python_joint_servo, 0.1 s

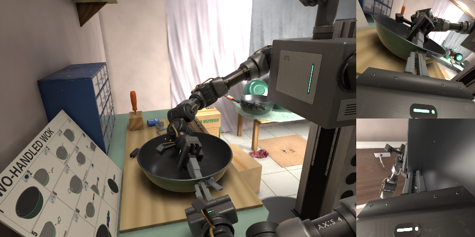R joints 66 -1 -76 60 -32 21 -53, 573 222 85, -5 96 -28, 25 -26 -93, 8. L joints 62 49 -92 68 4 73 -103, 571 253 72, -2 -100 1, -97 2 23, 7. Torso joints 599. Base. Camera 700 728 475, -15 -92 -36, -98 18 -5
right.servo_j([1.153, -0.011, -1.329, 1.055, -0.562, 0.361, -0.916])
right.gripper.move(0.008)
left.servo_j([1.082, 0.864, -1.601, 1.179, 0.064, 1.273, -1.792])
left.gripper.move(0.007)
torso.move(0.599)
base.move(0.000, 0.000, 0.000)

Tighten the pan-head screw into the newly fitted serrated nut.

right.servo_j([1.114, -0.030, -1.216, 1.026, -0.671, 0.323, -0.616])
right.gripper.move(0.000)
left.servo_j([1.084, 0.863, -1.605, 1.176, 0.063, 1.277, -1.794])
left.gripper.move(0.000)
